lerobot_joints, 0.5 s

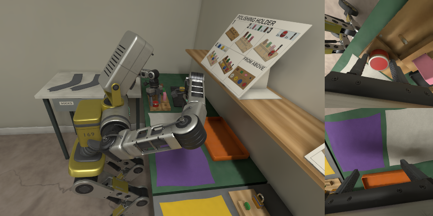R joints 125 28 -96 96 -58 97 -111, 394 -86 185, 0 0 -100, 0 100 0, 110. L joints 82 88 -69 133 102 -89 -19, 309 297 43, 8 -17 -98, 90 44 0, 59. Torso joints 239. Base. Camera 95 -673 661, 22 80 -55, 97 -22 8
{"right_j1.pos": 125.0, "right_j2.pos": 27.9, "right_j3.pos": -96.0, "right_j4.pos": 96.1, "right_j5.pos": -58.2, "right_j6.pos": 97.3, "right_j7.pos": -111.4, "right_grip.pos": 100, "left_j1.pos": 81.6, "left_j2.pos": 88.4, "left_j3.pos": -68.6, "left_j4.pos": 132.7, "left_j5.pos": 102.5, "left_j6.pos": -89.2, "left_j7.pos": -18.8, "left_grip.pos": 54, "t1.pos": 239.1, "forward.pos": 0.0, "left.pos": 0.0, "turn_left.pos": 0.0}

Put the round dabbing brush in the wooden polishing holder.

{"right_j1.pos": 125.0, "right_j2.pos": 27.9, "right_j3.pos": -96.0, "right_j4.pos": 96.0, "right_j5.pos": -58.2, "right_j6.pos": 97.3, "right_j7.pos": -111.5, "right_grip.pos": 100, "left_j1.pos": 84.7, "left_j2.pos": 80.7, "left_j3.pos": -63.7, "left_j4.pos": 119.7, "left_j5.pos": 103.7, "left_j6.pos": -92.3, "left_j7.pos": -16.4, "left_grip.pos": 50, "t1.pos": 239.2, "forward.pos": -0.1, "left.pos": 0.0, "turn_left.pos": 0.0}
